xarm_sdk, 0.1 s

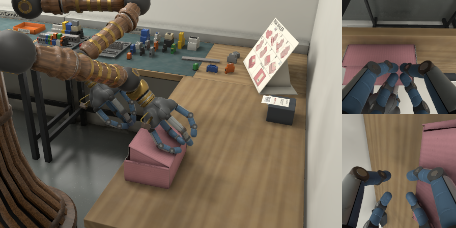R 853 -63 970, 71 2 -71, -52 70 -50, 56, tips 0 -38 179, 37 -1 178, -1 38 179, -37 0 179. L 623 -7 968, 66 1 -75, -54 70 -47, 13, tips 0 16 179, 16 0 179, -1 -16 179, -16 0 179. Base. Camera 1129 -1170 1707, -25 84 -49, 95 30 2
right.set_servo_cartesian([852.5, -63.3, 969.9, -144.7, 30.2, -123.8])
right.set_gripper_position(242)
right.move_thumb(0.0, -37.5, 179.1)
right.move_index(36.7, -0.8, 178.5)
right.move_middle(-0.8, 37.7, 179.2)
right.move_ring(-37.5, -0.2, 178.6)
left.set_servo_cartesian([622.9, -7.2, 968.4, -147.7, 27.9, -125.8])
left.set_gripper_position(55)
left.move_thumb(0.0, 16.2, 178.7)
left.move_index(15.7, 0.2, 178.6)
left.move_middle(-0.6, -16.0, 178.8)
left.move_ring(-16.2, -0.3, 178.9)
base.move(0.0, 0.0, 0.0)

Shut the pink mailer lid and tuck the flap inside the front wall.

right.set_servo_cartesian([853.7, -64.5, 972.1, -141.7, 31.5, -122.5])
right.set_gripper_position(262)
right.move_thumb(0.0, -36.8, 179.0)
right.move_index(37.8, 0.7, 178.8)
right.move_middle(2.7, 42.5, 180.4)
left.set_servo_cartesian([617.2, 40.9, 986.2, -146.6, 29.0, -124.9])
left.set_gripper_position(97)
left.move_thumb(0.0, 20.5, 178.8)
left.move_index(19.2, 0.2, 178.6)
left.move_middle(-0.1, -20.4, 178.9)
left.move_ring(-20.2, -0.3, 178.9)
base.move(-0.2, 0.0, 0.0)
